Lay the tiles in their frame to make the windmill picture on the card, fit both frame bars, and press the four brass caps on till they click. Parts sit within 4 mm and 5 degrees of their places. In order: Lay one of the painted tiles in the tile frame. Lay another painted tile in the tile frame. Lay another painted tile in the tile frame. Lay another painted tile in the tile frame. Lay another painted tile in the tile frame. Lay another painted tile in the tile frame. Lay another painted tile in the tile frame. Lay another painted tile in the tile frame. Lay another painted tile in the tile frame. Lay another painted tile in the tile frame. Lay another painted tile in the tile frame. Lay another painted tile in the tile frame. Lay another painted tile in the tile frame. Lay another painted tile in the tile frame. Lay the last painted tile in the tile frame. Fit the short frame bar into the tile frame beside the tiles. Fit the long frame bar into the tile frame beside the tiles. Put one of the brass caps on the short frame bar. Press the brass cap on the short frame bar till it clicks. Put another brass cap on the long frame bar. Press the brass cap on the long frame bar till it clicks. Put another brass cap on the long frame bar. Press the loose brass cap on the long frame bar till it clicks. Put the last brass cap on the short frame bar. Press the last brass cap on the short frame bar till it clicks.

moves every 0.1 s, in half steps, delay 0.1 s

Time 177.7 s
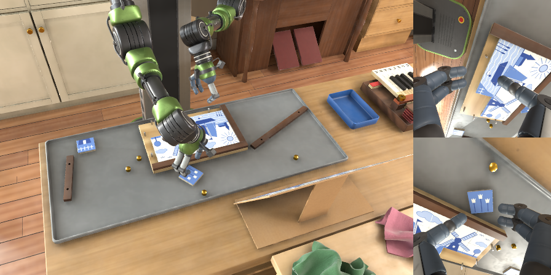C547 R497716423500600499445499417050t500466631i512534633m488533632e449645485 L506710497500600499555499417050t500534631i512467632m488467632e530668590

L499500503500502500500
hold
hold
L501498502
hold
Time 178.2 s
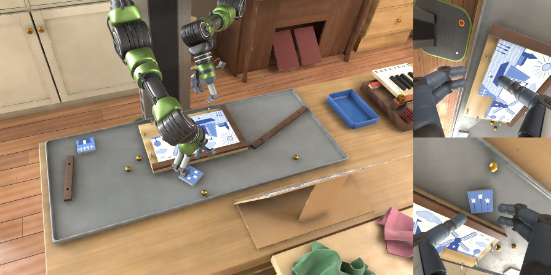C547 R497716423500600499445499417050t500466631i512534633m488533632e449646485 L506710497500600500554500416050t500534631i512467632m488467632e530668590

hold
R498498501
hold
hold
R499498503
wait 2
R499532503
R499564504
R499572504
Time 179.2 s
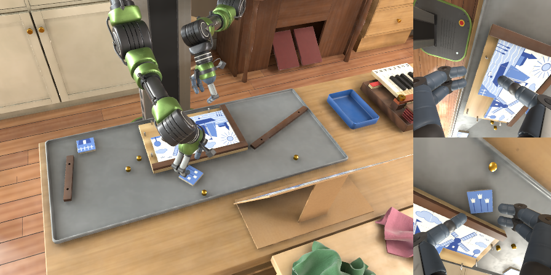C547 R496719423500600499445499417050t500466631i512534633m488533632e450644484 L506710497500600499554499416050t500534631i512467632m488467632e530668590

R499558504
R499538503
R499524503
R499512503
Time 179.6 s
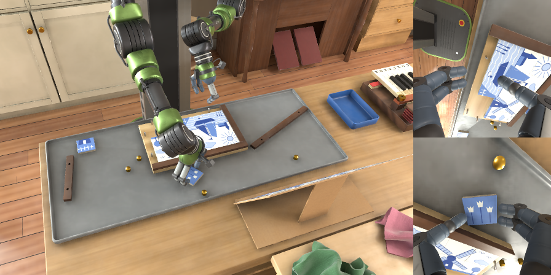C547 R497730423500600499445499417050t500466631i512534633m488533632e452641481 L506710497500600500554500416050t500534631i512467632m488467632e530668590

R499506503t500504499i500496498m500496499
R499506503t500505499i500495498m500495499
hold
Ri500501500m500501500
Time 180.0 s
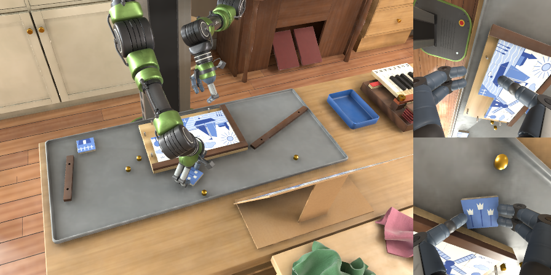C547 R497730423500600499445499417047t500467630i512531631m488531631e452640480 L506710497500600499554499416050t500534631i512467632m488467632e530667590

hold
Rt500502499i500497499m500499500
Rt500503499i500496499m500498500
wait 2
R499502503
R499500503
hold
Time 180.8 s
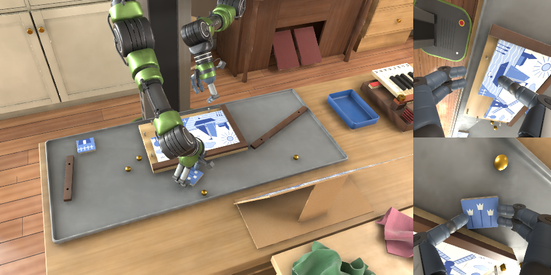C547 R497731423500600499445499417045t500469629i512531631m488531631e452640480 L506710497500600499554499416050t500534631i512467632m488467632e530668590

R499498503t500504499i500496499m500498499
R499496503
R499494503t500506499i500495499m500497499
R499492503
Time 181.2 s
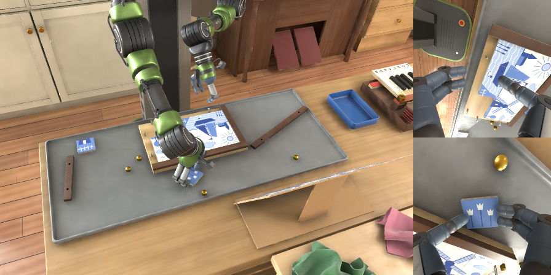C547 R497730423500600499445499417045t500469629i512531631m488531631e452641480 L506710497500600500554500416050t500534631i512467632m488467632e530668590

R499490503t500507497i500494498m500496498
R499486503
R499480503t500508497i500493498m500494498
R499468503
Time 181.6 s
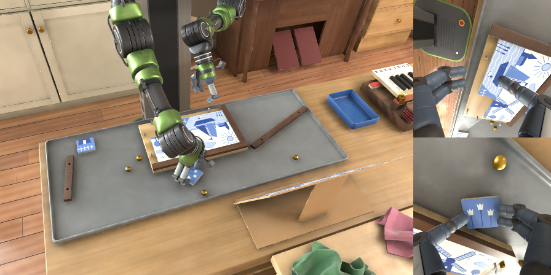C547 R497728423500600499445499417045t500469629i512531631m488531631e451642482 L506710497500600499554500416050t500534631i512467632m488467632e530668590

R497454505t500509497i500492498m500493498
R493446511500504500500
R487446523500508500500t500511496i500491497
R469458552500520500500
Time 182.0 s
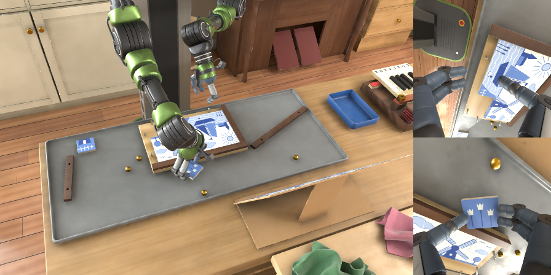C547 R496720425500600499443499418045t500469629i512531631m488531631e448647487 L506710497500600500554500416050t500534631i512467632m488467632e530668590

R449472584500532500500t500512495i500490496m500492497
R430488615502542499500
R418498636502550499500
R412506644502554499500
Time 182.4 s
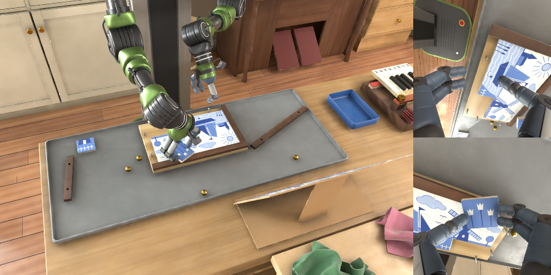C547 R485717442500600499426499433045t500469629i512531631m488531631e436662510 L506710497500600500554500416050t500534631i512467632m488467632e530668590

R414508643502554499500
R424502628502548499500
R436496607502540499500 L500500500
R456492573500528500500
